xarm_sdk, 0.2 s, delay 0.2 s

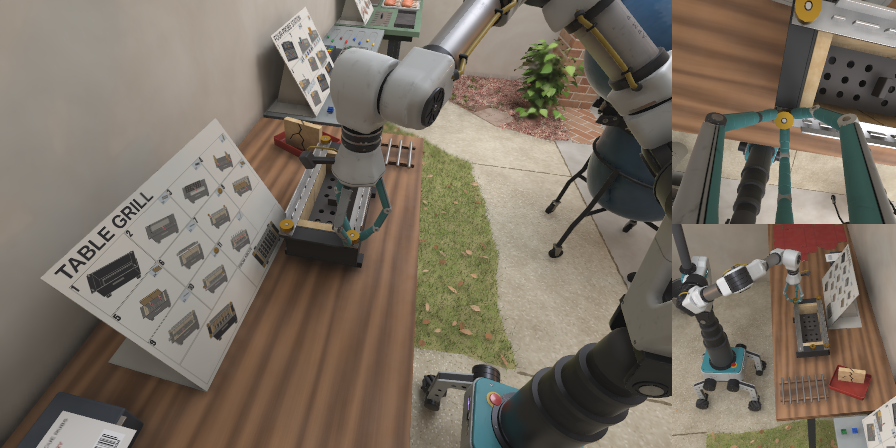R 555 7 992, 0 0 -100, -20 -98 0, 20, tips 0 -16 199, 15 9 199, -13 9 199. Base. Camera 447 443 1462, 22 -68 -70, -94 -34 3
arm.set_servo_cartesian([554.6, 7.0, 991.9, -179.9, 0.2, -11.3])
arm.set_gripper_position(97)
arm.move_thumb(0.0, -16.2, 198.8)
arm.move_index(14.8, 8.9, 199.2)
arm.move_middle(-13.0, 8.9, 199.0)
base.move(0.0, 0.0, 0.0)

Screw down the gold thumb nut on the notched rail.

arm.set_servo_cartesian([554.6, 7.4, 992.9, -179.7, 0.4, -12.4])
arm.set_gripper_position(41)
arm.move_thumb(0.0, -16.4, 199.8)
arm.move_index(14.7, 8.9, 200.2)
arm.move_middle(-13.2, 8.6, 200.0)
base.move(0.1, 0.1, 0.0)
